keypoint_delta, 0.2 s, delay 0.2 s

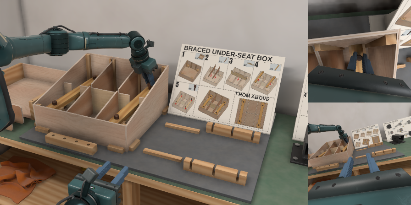R -91 540 722, 41 0 91, 91 0 -41, 40. L -13 581 1382, 27 92 27, 72 -1 -69, 16. Base. Camera 723, 0 44 90, 100 -1 0

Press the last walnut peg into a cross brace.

R501500501500501500500501500 L501528501487500509510500487 B500500500
